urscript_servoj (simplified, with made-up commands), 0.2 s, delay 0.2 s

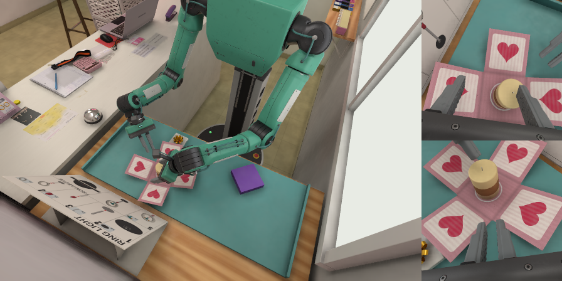R joints 13 13 -6 103 -130 85 -49, 583 -154 75, 30 63 -72, 90 -43 0, 14. L joints 33 -2 -22 82 40 -85 135, 660 -40 112, 18 -62 -77, -96 -28 1, 74. Torso joints 765. Base. Camera 924 301 900, -52 -26 -82, -52 85 6
right: servoj([0.2185, 0.2236, -0.1077, 1.7909, -2.2683, 1.4878, -0.8625])
right: rq_move(223)
left: servoj([0.5694, -0.0374, -0.3827, 1.4293, 0.7042, -1.4877, 2.3643])
left: rq_move(84)
set_torso([0.765])
set_base([0.000, 0.000, 0.0000])

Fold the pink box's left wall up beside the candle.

right: servoj([0.2176, 0.2239, -0.1074, 1.7934, -2.2681, 1.4886, -0.8617])
left: servoj([0.7275, -0.0376, -0.3341, 1.1039, 0.7598, -1.3831, 2.2511])
left: rq_move(116)
set_base([0.000, 0.000, -0.0001])
